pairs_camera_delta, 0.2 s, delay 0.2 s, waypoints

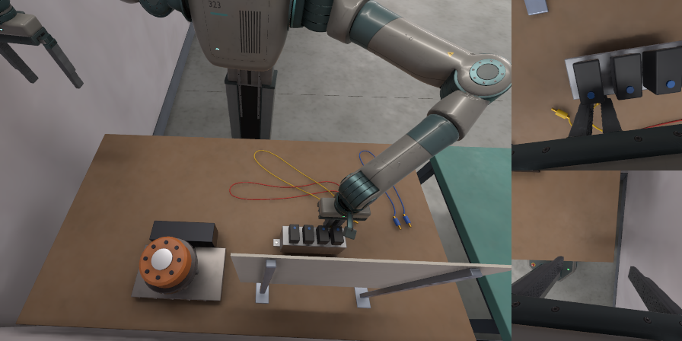R -562 -253 675, 0 52 85, -99 -14 8, 128. L 241 180 788, 0 52 86, -100 -4 2, 14. Base. Camera 817, 1 -52 -85

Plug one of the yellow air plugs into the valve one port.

R: position x=+0 y=+0 z=+1 | L: position x=+0 y=-2 z=+1 rotation rx=-0.2 ry=-0.8 rz=-0.1 grip=-13 | base forward=+0 left=+0 turn_left=+0.0
